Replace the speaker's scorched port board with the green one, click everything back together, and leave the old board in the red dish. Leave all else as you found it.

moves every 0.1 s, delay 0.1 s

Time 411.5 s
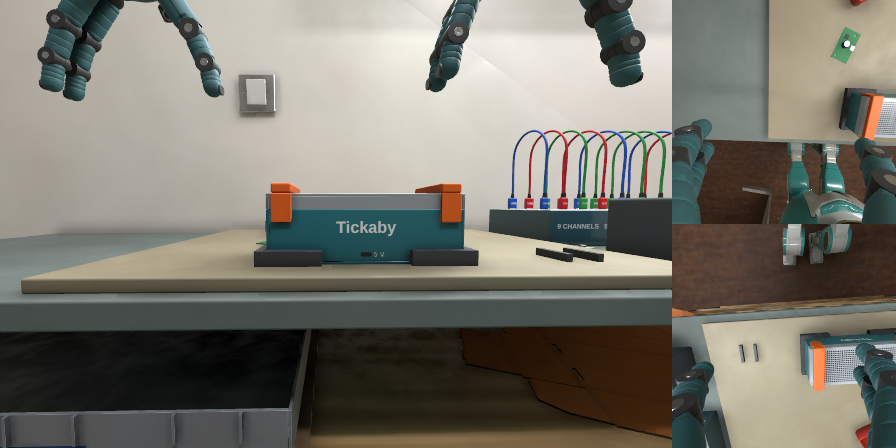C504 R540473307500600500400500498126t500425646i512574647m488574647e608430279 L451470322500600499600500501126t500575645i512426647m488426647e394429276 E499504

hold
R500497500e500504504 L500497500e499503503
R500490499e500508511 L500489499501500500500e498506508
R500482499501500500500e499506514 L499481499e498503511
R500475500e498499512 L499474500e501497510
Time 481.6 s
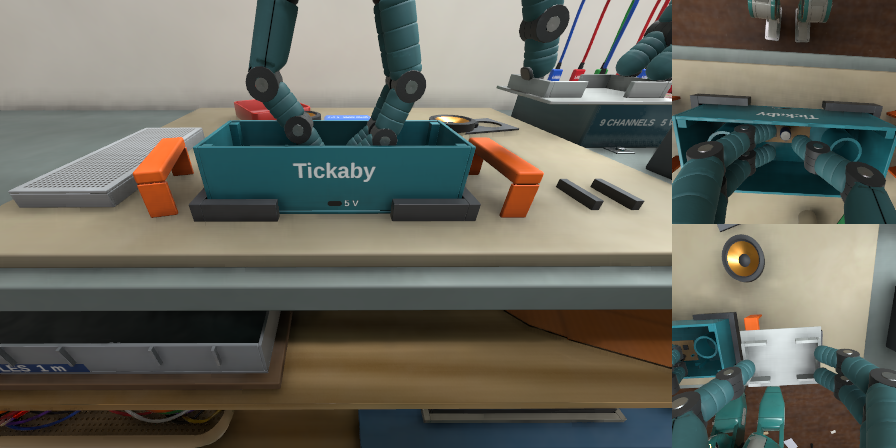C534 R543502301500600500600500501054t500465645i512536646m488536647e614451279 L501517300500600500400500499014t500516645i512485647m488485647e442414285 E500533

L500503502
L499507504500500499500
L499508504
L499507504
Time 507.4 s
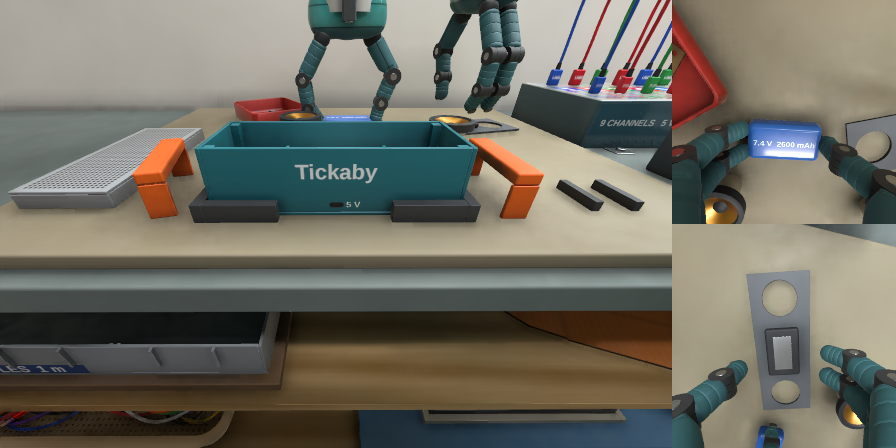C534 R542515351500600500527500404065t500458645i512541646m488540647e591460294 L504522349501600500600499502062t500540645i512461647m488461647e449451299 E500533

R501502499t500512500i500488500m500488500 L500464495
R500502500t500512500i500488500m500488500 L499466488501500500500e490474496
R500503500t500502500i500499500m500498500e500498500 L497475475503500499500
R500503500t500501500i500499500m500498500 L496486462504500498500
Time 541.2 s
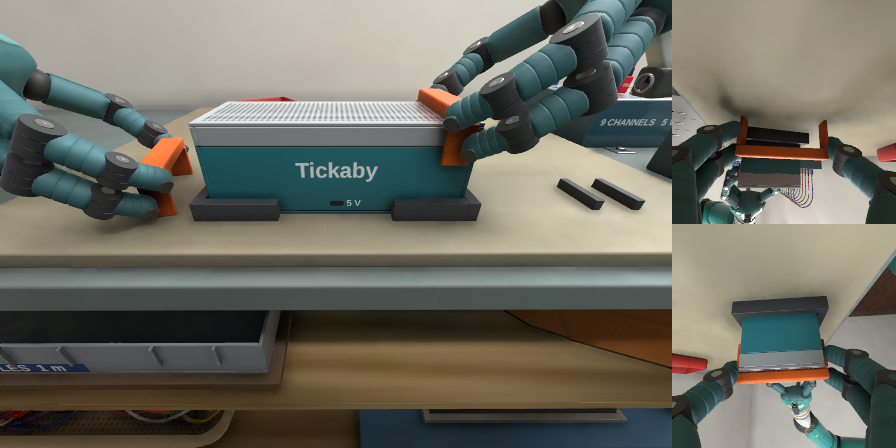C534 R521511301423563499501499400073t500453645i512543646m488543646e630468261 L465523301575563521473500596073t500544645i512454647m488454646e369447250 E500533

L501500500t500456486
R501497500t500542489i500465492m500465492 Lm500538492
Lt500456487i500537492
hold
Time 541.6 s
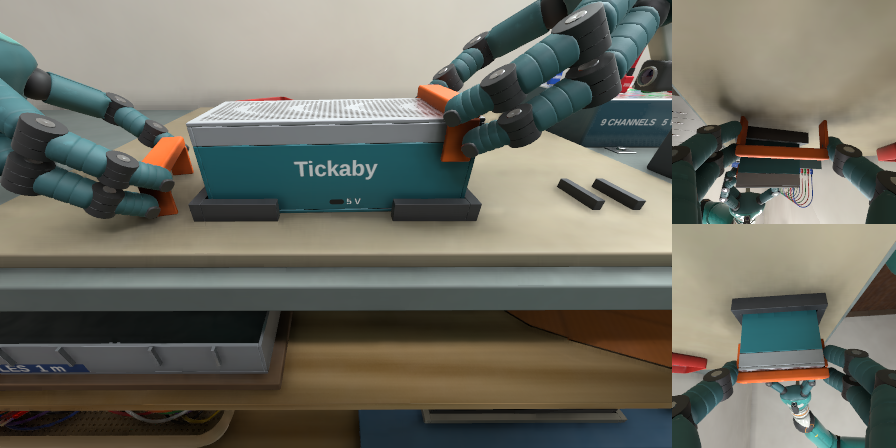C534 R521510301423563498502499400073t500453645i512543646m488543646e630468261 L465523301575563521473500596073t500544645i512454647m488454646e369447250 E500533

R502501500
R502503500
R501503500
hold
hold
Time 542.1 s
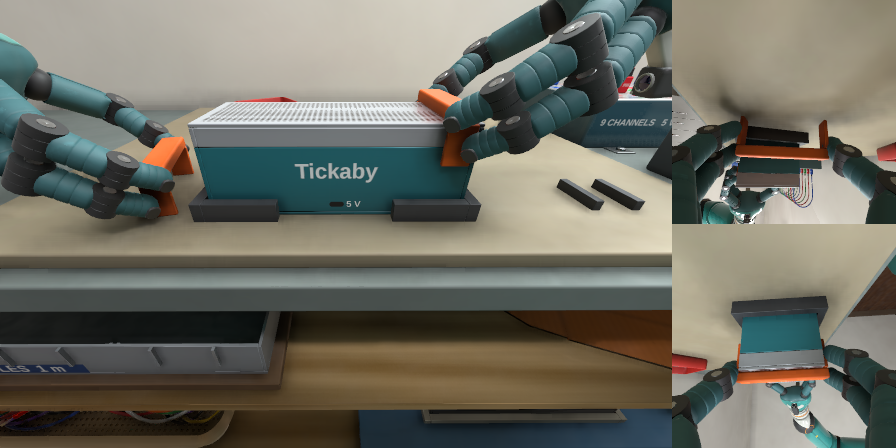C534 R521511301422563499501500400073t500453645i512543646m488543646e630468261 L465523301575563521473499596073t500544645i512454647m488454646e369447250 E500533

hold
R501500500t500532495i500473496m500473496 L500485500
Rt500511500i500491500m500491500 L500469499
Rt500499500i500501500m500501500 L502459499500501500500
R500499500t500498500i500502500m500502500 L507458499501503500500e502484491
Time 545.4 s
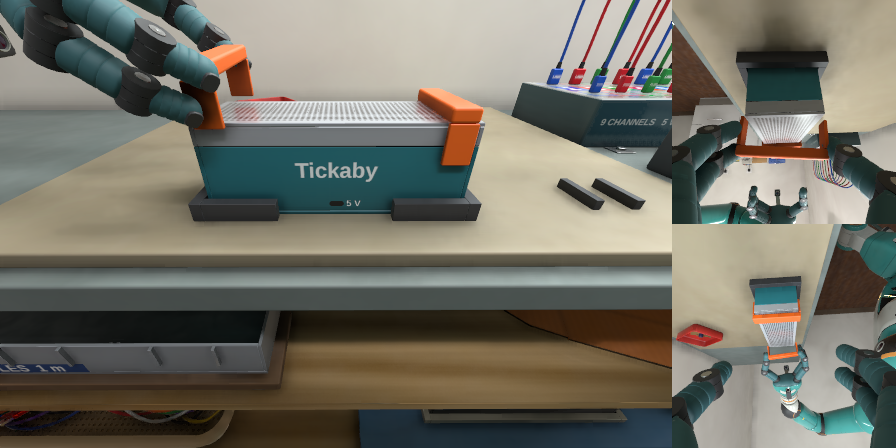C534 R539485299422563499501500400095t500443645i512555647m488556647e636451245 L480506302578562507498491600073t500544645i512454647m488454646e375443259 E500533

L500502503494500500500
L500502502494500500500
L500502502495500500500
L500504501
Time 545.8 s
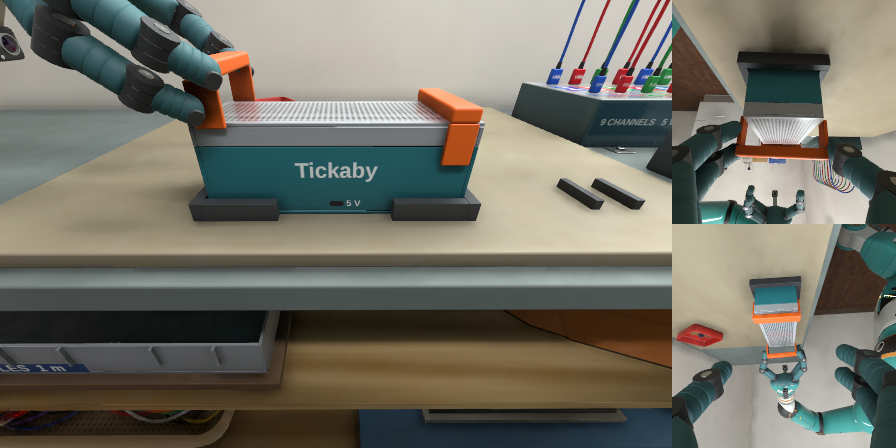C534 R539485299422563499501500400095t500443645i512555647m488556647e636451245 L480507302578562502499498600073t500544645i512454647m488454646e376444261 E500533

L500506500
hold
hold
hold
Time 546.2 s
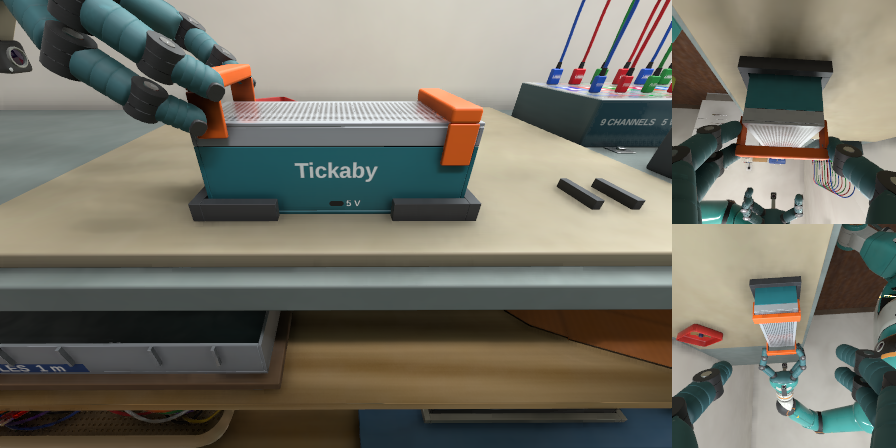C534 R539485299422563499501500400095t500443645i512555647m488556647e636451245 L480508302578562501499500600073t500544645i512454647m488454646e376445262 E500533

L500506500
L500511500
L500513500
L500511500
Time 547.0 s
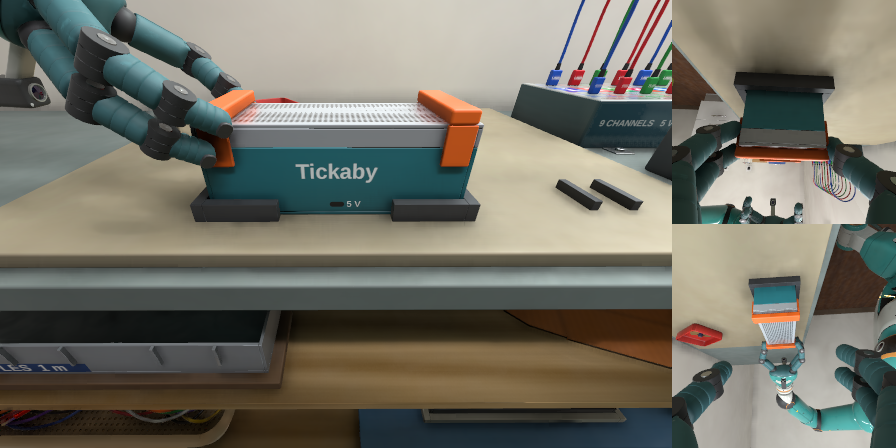C534 R539485299422563499501500400095t500443645i512555647m488556647e636451246 L480514303579561502498499600073t500544645i512454646m488454646e376448263 E500533

L500507500
R500500502 L500502500
L500498500
L500495500
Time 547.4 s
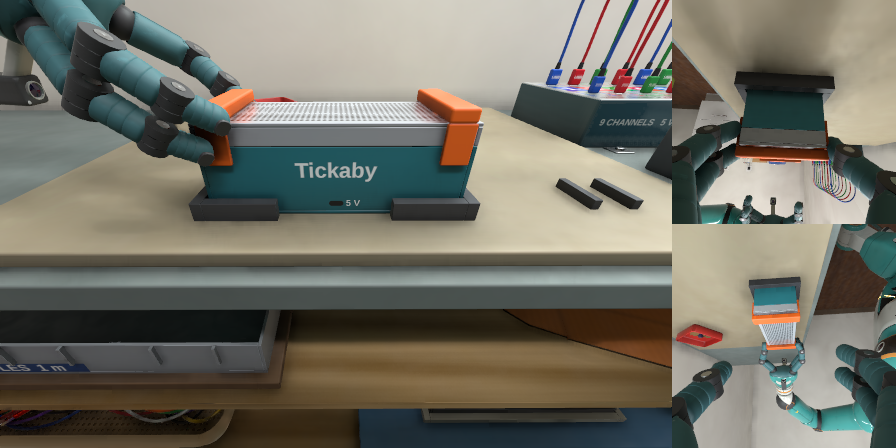C534 R539485299422563499501499400095t500443645i512555647m488556647e636451246 L480513302579562501499500600073t500544645i512454646m488454646e376447263 E500533

L501495500t500457487i500536493m500537492
L500496500
Le500494500
hold
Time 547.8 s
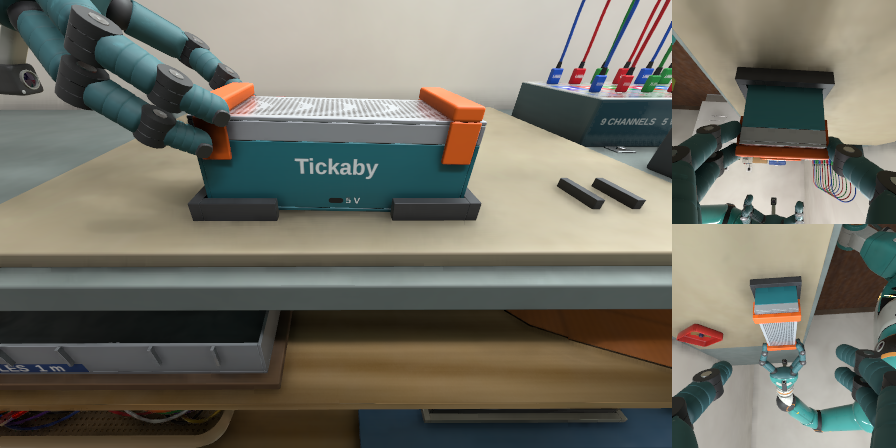C534 R539485299422563499501500400095t500443645i512555647m488556647e636451245 L480512302578562501499500600073t500544645i512454646m488454646e376446263 E500533

hold
L500502500
L500504500
L500504500
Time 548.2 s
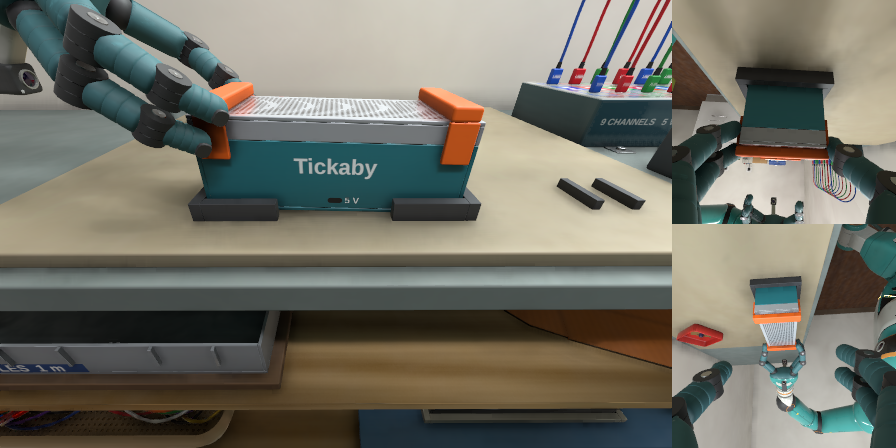C534 R539485299422563499501500400095t500443645i512555647m488556647e636451245 L480512302578562501499500600073t500544645i512454646m488454646e377446263 E500533

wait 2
L501500500t500467493i500528496m500528496
L501499500t500488499i500510500m500510500
Lt500501500i500499500m500499500
Lt500502500i500498500m500498500
Lt500503500i500497500m500497500
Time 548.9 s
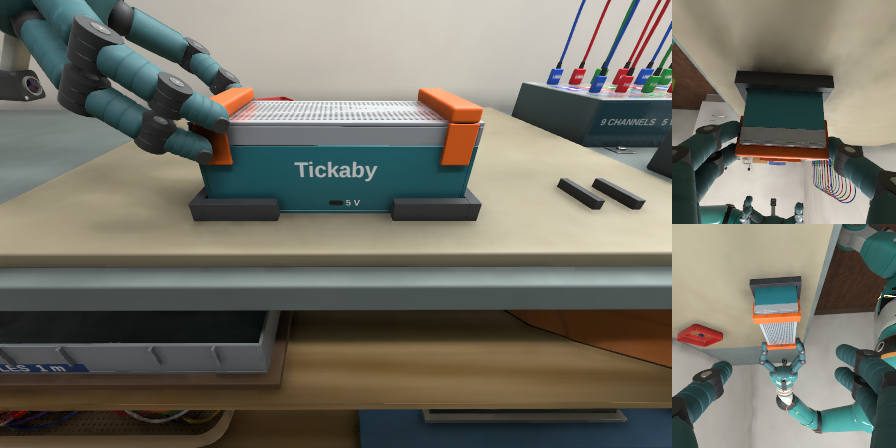C534 R539485299422563499501500400095t500443645i512555647m488556647e636451245 L480513302578562501499500600077t500546645i512452647m488452647e377446263 E500533

L499498500t500503500i500497500m500497500
L493491498t500512500i500490500m500490500
L486482496t500510500i500493500m500493500
L479472496t500506500i500496500m500496500
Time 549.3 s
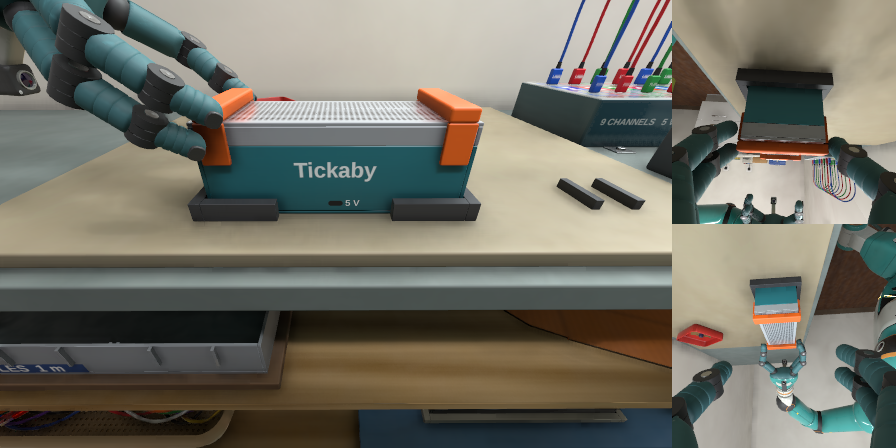C534 R539485299422563499501500400095t500443645i512555647m488556647e636451245 L478510302578562501498500600091t500554645i512446647m488446647e374444259 E500533

L475465495
L474463495500500501500
L476464495
L480470496
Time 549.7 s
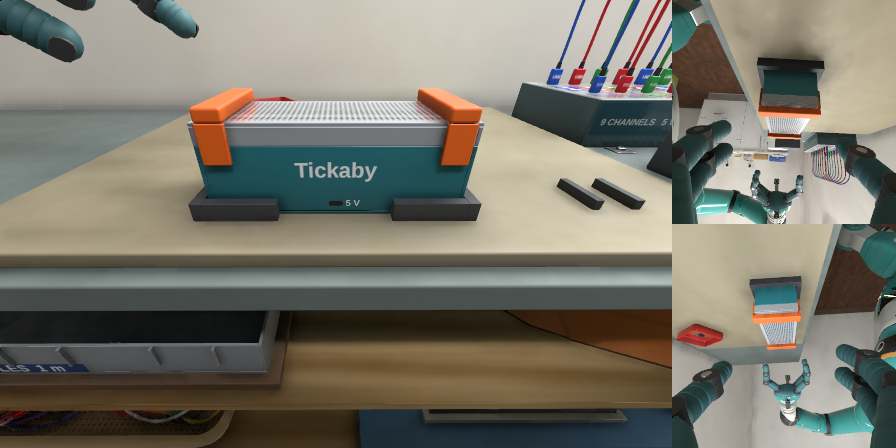C534 R539485299422563499501500400095t500443645i512555647m488556647e636451245 L468495300578562502498499600096t500557645i512444647m488444647e369440246 E500533

L485478497
L491488499
hold
hold
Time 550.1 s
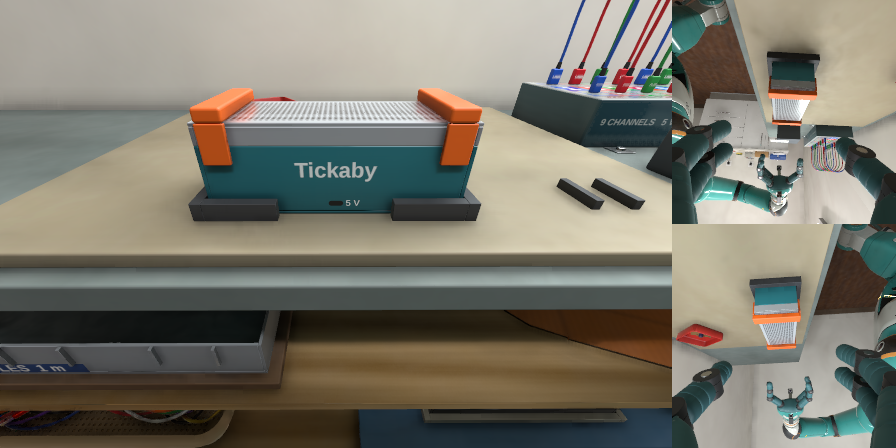C534 R539485299422563499501500400095t500443645i512555647m488556647e636451245 L462486299578562502498500600096t500557645i512444647m488444647e368439241 E500533

hold
hold
hold
hold
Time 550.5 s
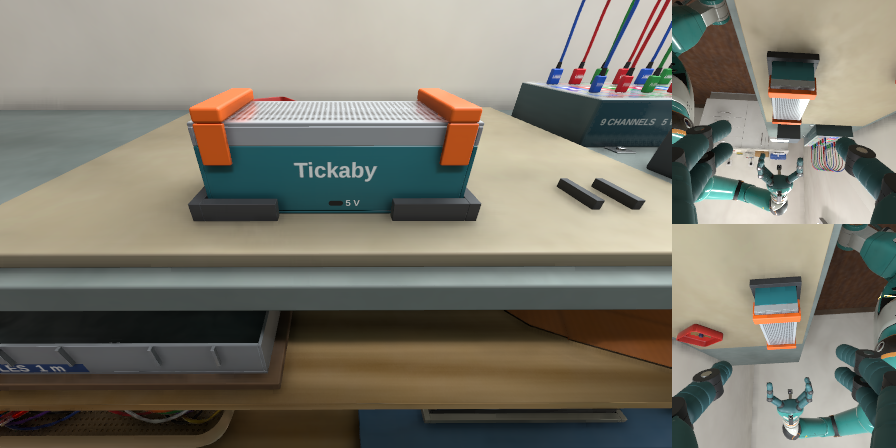C534 R539485299422563499501500400095t500443645i512555647m488556647e636451245 L462487299578562501498500600096t500557645i512444647m488444647e368439241 E500533

hold
hold
hold
hold
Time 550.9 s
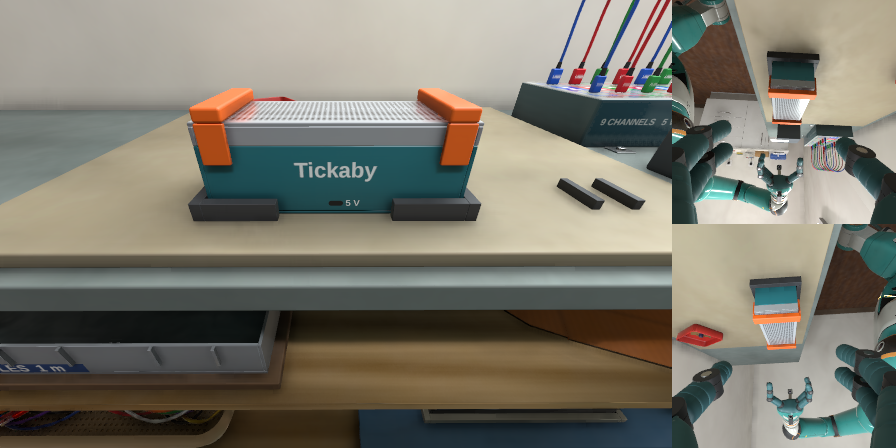C534 R539485299422563499501500400095t500443645i512555647m488556647e636451245 L462487299578562501498500600096t500557645i512444647m488444647e368439241 E500533

done
